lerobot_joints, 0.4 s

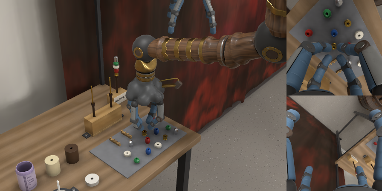R joints 16 18 -21 90 7 -107 -83, 659 -231 278, 0 0 -100, 0 100 0, 195, tips 0 -110 179, 109 0 179, 0 109 179, -109 0 179. L joints -85 22 101 78 -23 -75 1, 523 140 53, 0 1 -100, -98 -19 0, 25, tips 0 23 179, 22 0 178, 0 -22 179, -22 0 179. Torso joints 744. Camera -237 864 852, 61 -57 -55, -68 -73 0
{"right_j1.pos": 15.7, "right_j2.pos": 17.7, "right_j3.pos": -21.5, "right_j4.pos": 90.4, "right_j5.pos": 6.6, "right_j6.pos": -106.7, "right_j7.pos": -83.2, "right_grip.pos": 100, "right_thumb_x.pos": 0.0, "right_thumb_y.pos": -109.6, "right_thumb_z.pos": 178.9, "right_index_x.pos": 109.4, "right_index_y.pos": 0.0, "right_index_z.pos": 179.0, "right_middle_x.pos": 0.0, "right_middle_y.pos": 109.4, "right_middle_z.pos": 179.0, "right_ring_x.pos": -109.4, "right_ring_y.pos": 0.0, "right_ring_z.pos": 179.0, "left_j1.pos": -85.2, "left_j2.pos": 22.0, "left_j3.pos": 100.9, "left_j4.pos": 78.4, "left_j5.pos": -22.7, "left_j6.pos": -75.0, "left_j7.pos": 0.6, "left_grip.pos": 13, "left_thumb_x.pos": 0.0, "left_thumb_y.pos": 22.6, "left_thumb_z.pos": 179.1, "left_index_x.pos": 21.5, "left_index_y.pos": 0.2, "left_index_z.pos": 178.5, "left_middle_x.pos": 0.1, "left_middle_y.pos": -21.5, "left_middle_z.pos": 178.7, "left_ring_x.pos": -21.7, "left_ring_y.pos": 0.3, "left_ring_z.pos": 178.9, "t1.pos": 743.6}

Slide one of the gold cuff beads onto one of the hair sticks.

{"right_j1.pos": 15.7, "right_j2.pos": 17.7, "right_j3.pos": -21.5, "right_j4.pos": 90.3, "right_j5.pos": 6.6, "right_j6.pos": -106.7, "right_j7.pos": -83.2, "right_grip.pos": 100, "right_thumb_x.pos": 0.0, "right_thumb_y.pos": -109.6, "right_thumb_z.pos": 178.9, "right_index_x.pos": 109.4, "right_index_y.pos": 0.0, "right_index_z.pos": 179.0, "right_middle_x.pos": 0.0, "right_middle_y.pos": 109.4, "right_middle_z.pos": 179.0, "right_ring_x.pos": -109.4, "right_ring_y.pos": 0.0, "right_ring_z.pos": 179.0, "left_j1.pos": -81.8, "left_j2.pos": 21.4, "left_j3.pos": 98.5, "left_j4.pos": 73.8, "left_j5.pos": -22.6, "left_j6.pos": -71.7, "left_j7.pos": 1.1, "left_grip.pos": 13, "left_thumb_x.pos": 0.0, "left_thumb_y.pos": 22.6, "left_thumb_z.pos": 179.1, "left_index_x.pos": 22.2, "left_index_y.pos": 0.4, "left_index_z.pos": 178.8, "left_middle_x.pos": 0.1, "left_middle_y.pos": -21.8, "left_middle_z.pos": 179.0, "left_ring_x.pos": -21.9, "left_ring_y.pos": 0.5, "left_ring_z.pos": 179.2, "t1.pos": 743.6}
